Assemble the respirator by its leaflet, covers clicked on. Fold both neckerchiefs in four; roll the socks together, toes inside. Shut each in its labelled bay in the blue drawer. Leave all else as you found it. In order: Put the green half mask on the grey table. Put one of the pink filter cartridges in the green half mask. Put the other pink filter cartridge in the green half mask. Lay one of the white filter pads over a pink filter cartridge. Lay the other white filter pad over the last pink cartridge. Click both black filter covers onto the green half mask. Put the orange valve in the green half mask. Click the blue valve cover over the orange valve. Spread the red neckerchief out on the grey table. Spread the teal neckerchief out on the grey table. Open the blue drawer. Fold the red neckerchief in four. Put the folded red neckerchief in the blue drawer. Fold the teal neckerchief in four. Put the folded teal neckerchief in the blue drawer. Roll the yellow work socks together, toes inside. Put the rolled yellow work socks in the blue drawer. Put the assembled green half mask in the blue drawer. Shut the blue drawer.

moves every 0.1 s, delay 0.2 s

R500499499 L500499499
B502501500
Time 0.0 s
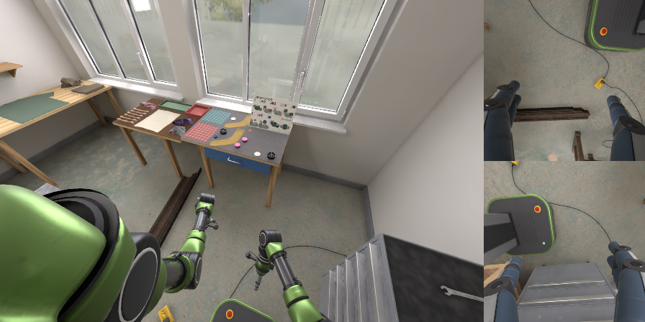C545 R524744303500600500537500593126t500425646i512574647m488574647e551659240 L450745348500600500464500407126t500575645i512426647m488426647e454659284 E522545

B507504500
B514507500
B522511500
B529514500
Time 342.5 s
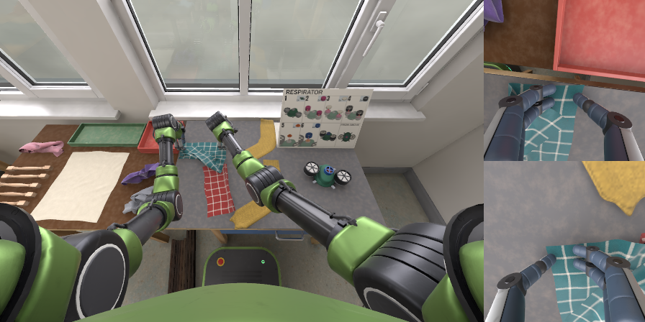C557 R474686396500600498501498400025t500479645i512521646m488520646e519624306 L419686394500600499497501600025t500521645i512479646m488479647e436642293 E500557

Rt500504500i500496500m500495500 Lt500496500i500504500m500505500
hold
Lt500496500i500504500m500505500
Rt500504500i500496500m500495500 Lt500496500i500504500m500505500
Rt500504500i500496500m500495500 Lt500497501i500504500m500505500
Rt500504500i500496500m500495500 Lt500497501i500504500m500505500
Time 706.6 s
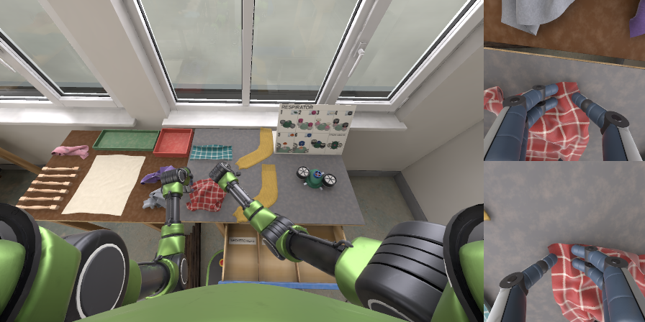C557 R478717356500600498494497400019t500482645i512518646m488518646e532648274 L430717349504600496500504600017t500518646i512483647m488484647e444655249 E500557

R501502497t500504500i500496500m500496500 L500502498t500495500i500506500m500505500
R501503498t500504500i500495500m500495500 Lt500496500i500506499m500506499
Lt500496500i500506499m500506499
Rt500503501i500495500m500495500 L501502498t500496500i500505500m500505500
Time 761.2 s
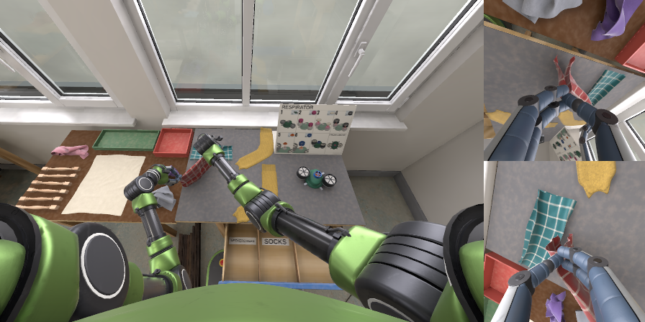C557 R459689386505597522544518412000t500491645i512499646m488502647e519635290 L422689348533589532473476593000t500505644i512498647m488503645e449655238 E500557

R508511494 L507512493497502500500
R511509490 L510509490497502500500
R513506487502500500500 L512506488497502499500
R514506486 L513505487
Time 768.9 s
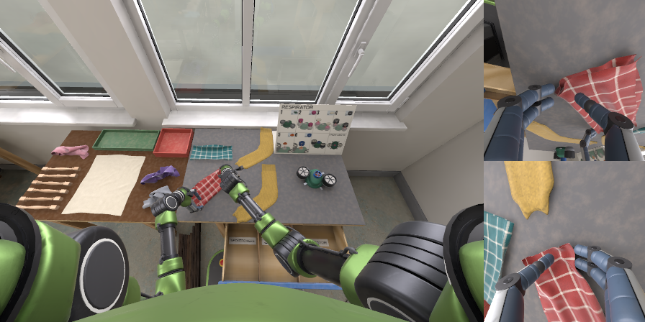C557 R483714363503595532543527414030t500476645i512523647m488523646e541653263 L445714325540591507485499599030t500524645i512477647m488477646e453652222 E500557

R501498499 L501497499
R501497499 L501497499
R501495499500501501500 L501495499499501500500
R500493499 L500493499
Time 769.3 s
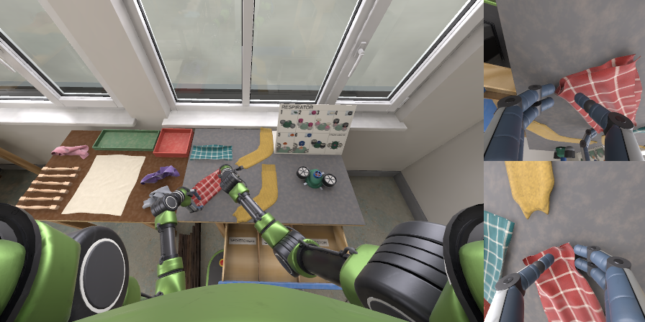C557 R483714363503595532543527414030t500476645i512523647m488523646e541653263 L445714325540591507485499599029t500524645i512477647m488477646e453652222 E500557

R500491499 L500491500
R501489499 L500489500
R501486499500501500500 L500486499500502500500
R501485500499503500500 L500484499500504501500
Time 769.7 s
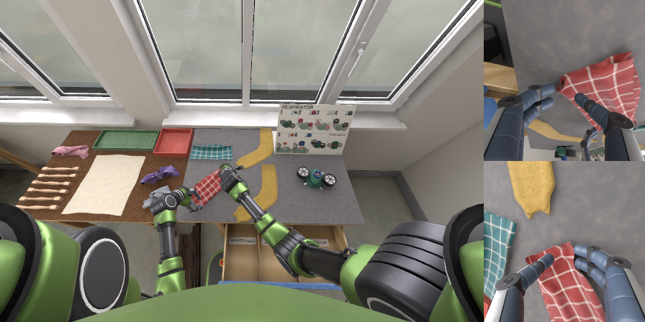C557 R483711363503595532542528414030t500476645i512523647m488523646e542653262 L445711325540592505486500599029t500524645i512477647m488477646e452652223 E500557

R500484500497507500500 L499484499500507502500
R500483500495510501500 L498484500500510502500
R500483500494512502500 L498484501500512503500
R500483500494513502500 L498484500500514503500
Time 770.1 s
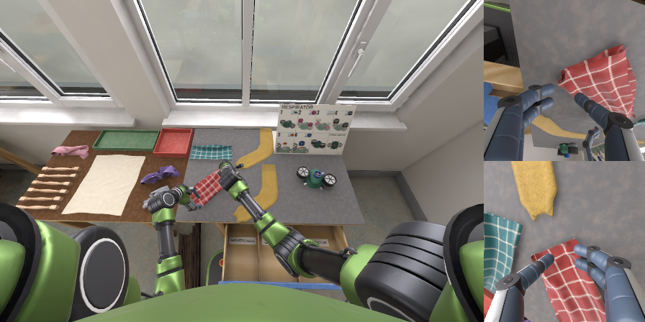C557 R483707363504595530538526411030t500476645i512523647m488523646e541652263 L445706325539592503491500600029t500524645i512477647m488477646e452653224 E500557

R500484500494513502500 L498484500500514504500
R500483500494513502500 L497483500500514504500
R501485499495512502500 L498484500500513504500
R501486499495511502500 L498486500500512503500
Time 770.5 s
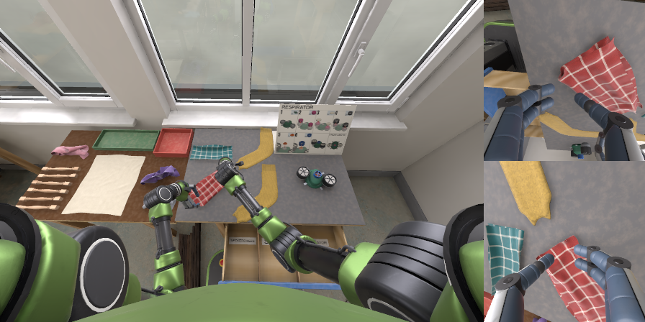C557 R483701363506597522523520405030t500476645i512523647m488523646e538651267 L444701325535594498507500600029t500524645i512477646m488477646e451653228 E500557

R500488499496510502500 L499488500500510502500
R501490500497508502500 L499491499500508502500
R501493500498505501500 L500493499500506501500
L500496499
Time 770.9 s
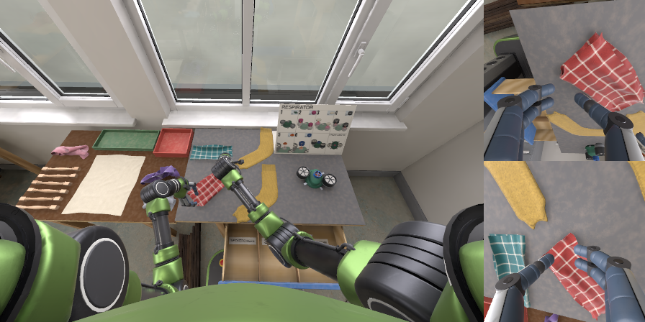C557 R483697363506599516510515402030t500476645i512523647m488523646e536650269 L443697325531595493520500598029t500524645i512477646m488477646e450654231 E500557

hold
hold
R500499498500501500500t500499500i500501500m500501500 Lt500501500i500499500m500499500
R496500493500503501500t500496500i500504500m500504500 L499500502501502502500t500504500i500496500m500496500
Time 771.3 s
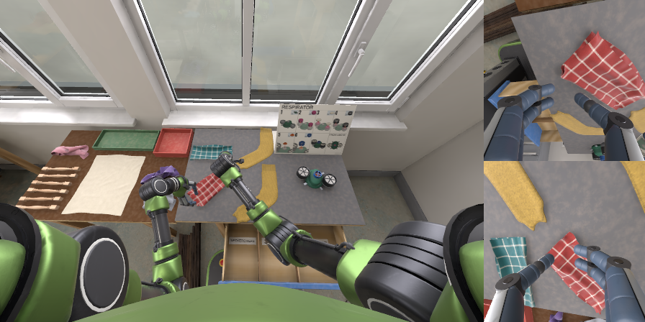C557 R483696363505599515507514401030t500476645i512523647m488523646e535650270 L443696325530595492524500597029t500524645i512477646m488477646e450654232 E500557

R491500487499506503500 L497501504502504503500
R486502480499509505500 L495502507502507504500
R482502475498512506500 L493503509503509504500
R479503471498514507500 L492504511503511505500
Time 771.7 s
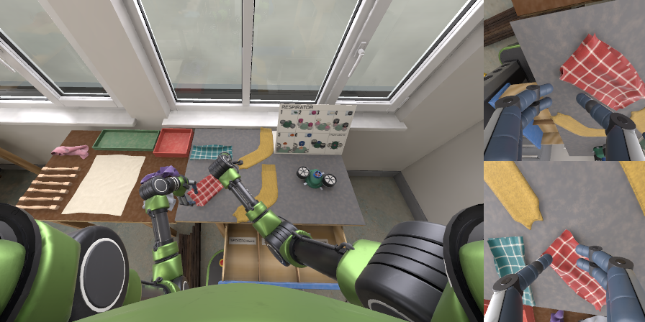C557 R481696360503599514501513401037t500473645i512526647m488526646e535650269 L442696326528596492528500596036t500527645i512474647m488474646e449654233 E500557

R477503469498515508500 L491504512504511506500
R476503468498516508500 L491504512504511506500
R476503467498516508500 L491503512504511506500
R477503467498516508500 L491503512504512506500
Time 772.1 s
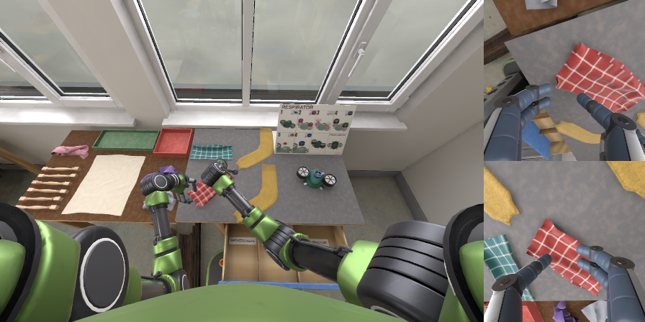C557 R473697350497599511483511402037t500472645i512526647m488527646e533650266 L438698331521598493540498592037t500528645i512474647m488473646e448655237 E500557

R477503467498515508500 L491504512504512507500
R477503468498515508500 L491504513504512507500
R476503467497515508500 L491504512503511506500
R476503467497516508500 L491504512504511506500
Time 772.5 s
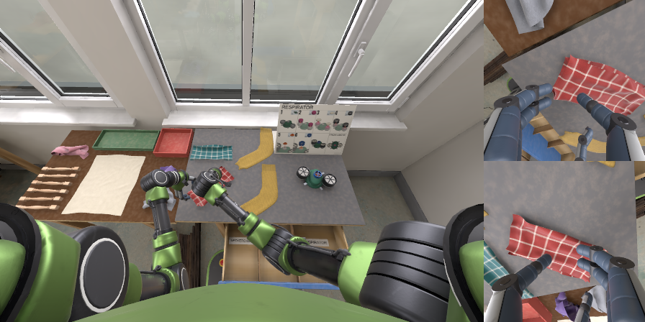C557 R464698339489599511465506407037t500472645i512526647m488527646e532650263 L435699335512599495553498585037t500528645i512474647m488473646e446655242 E500557

R476504467497516508500 L491505512504511506500
R476507469498516507500 L492508511504512506500
R476511471498514507500 L494512509503511506500
R478518481498511506500 L498518504503509505500
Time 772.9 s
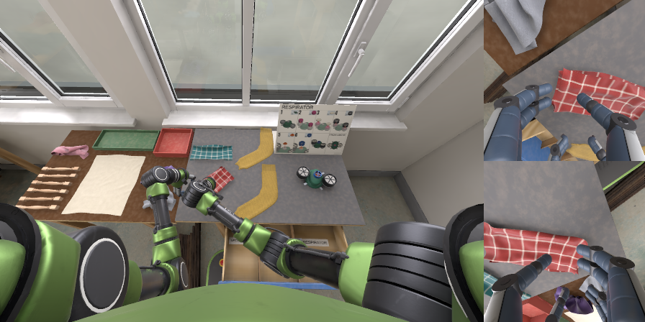C557 R456700328482598511447500415037t500472645i512526647m488527646e529650261 L431701340505600498564498577037t500528645i512474647m488473646e445655246 E500557

R481524492499507504500 L502522499502506503500
R486524500499504502500 L505521496501503502500
R491521503 L505517495
R495512503 L504510496
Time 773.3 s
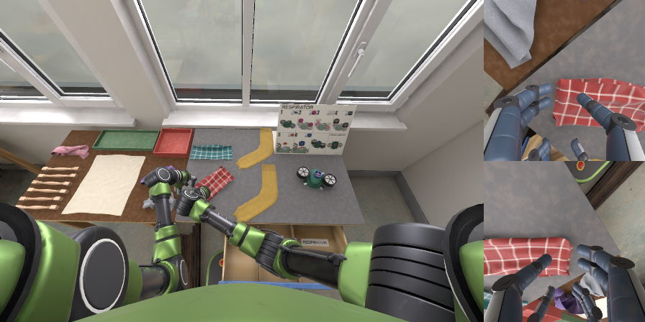C557 R449707324479597511439496421037t500472645i512526647m488527646e525649262 L431708341501600500570500571037t500528645i512474647m488473646e445655246 E500557

R499506501
hold
hold
hold
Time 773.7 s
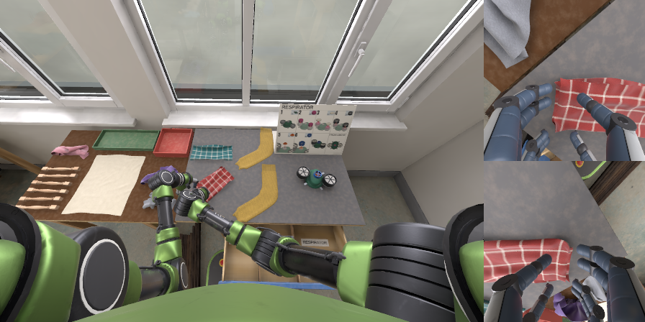C557 R447711325478597511438495421037t500472645i512526647m488527646e524648263 L432711340500600500570500571037t500528645i512474647m488473646e445655244 E500557

R501501500 L501501499
R501503500 L501503499
R501506501 L502506499
R501508501501500501500 L502508499
R501509501 L503509499
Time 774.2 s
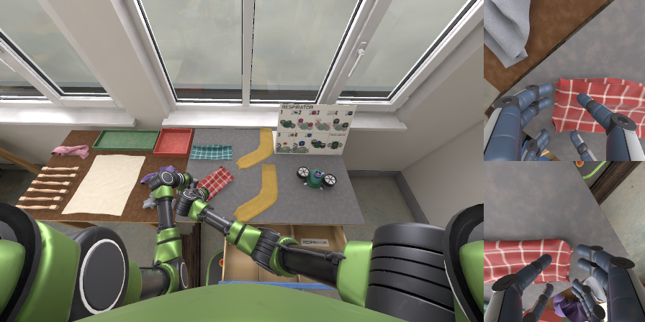C557 R447712325478597511439495421037t500472645i512526647m488527646e523648263 L432712340500600500570500571037t500528645i512474647m488473646e445655244 E500557

R501509500 L503509499
R501507500 L502507499501500500500
R500505500500499501500 L502505499
L501503499
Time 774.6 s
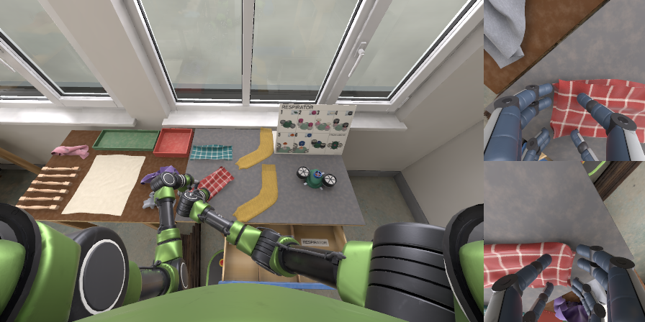C557 R447715325478597512439495421037t500472645i512526647m488527646e523648263 L433715340500600500570500571037t500528645i512474647m488473646e445655244 E500557

L501501499
hold
hold
R501500499 L501500499
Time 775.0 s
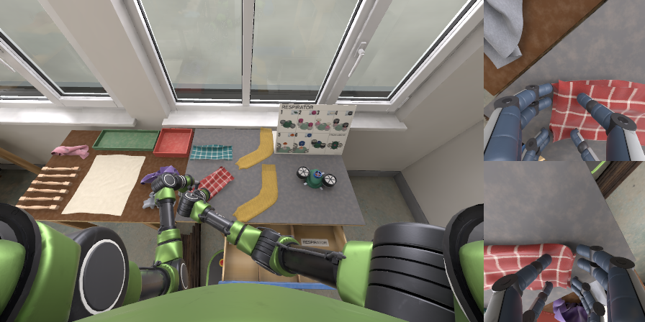C557 R447716326477597511439495421037t500472645i512526647m488527646e523648263 L433716340500600501570499571037t500528645i512474647m488473646e445655244 E500557

R501501499 L501501499
R500502499 L501503499
R500503500 L501503499
R499503500 L501504499
R500503500 L501504499
hold
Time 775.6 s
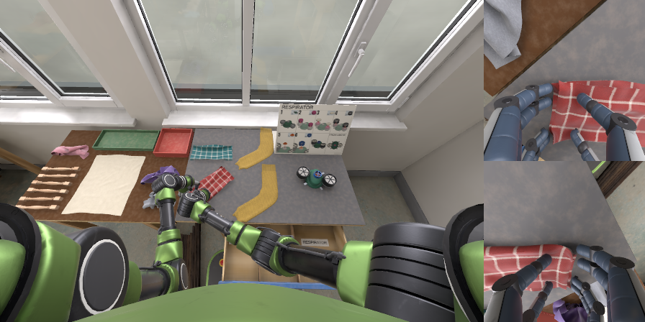C557 R447717326477597512439495421037t500472645i512526647m488527646e523648263 L433717340500600501570499571037t500527645i512474647m488473646e445655244 E500557

hold
hold
hold
Rt500504500i500496500m500496500 L501504499t500496500i500505500m500504500
